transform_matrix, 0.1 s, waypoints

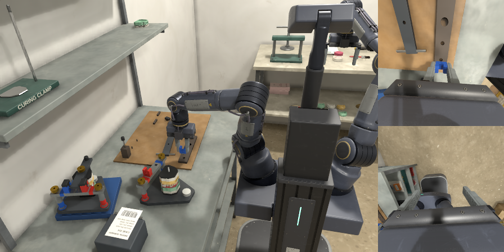R 418 -153 311, 0 0 -100, 0 -100 0, 110. L -14 466 68, 0 0 -100, 2 -100 0, 27. Base. Camera -953 124 799, 81 26 -53, 27 -96 -7
right matrix: 1.000 0.000 -0.001 0.418 0.000 -1.000 0.000 -0.153 -0.001 0.000 -1.000 0.311; gripper: 0.110
left matrix: 1.000 0.025 0.002 -0.014 0.025 -1.000 0.003 0.466 0.002 -0.003 -1.000 0.068; gripper: 0.027
base: 0.000 0.000 0.000

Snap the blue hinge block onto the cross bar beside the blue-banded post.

right matrix: 1.000 0.000 -0.001 0.417 0.000 -1.000 0.000 -0.153 -0.001 0.000 -1.000 0.311
left matrix: 1.000 0.025 0.002 -0.018 0.025 -1.000 0.005 0.468 0.002 -0.004 -1.000 0.092; gripper: 0.016
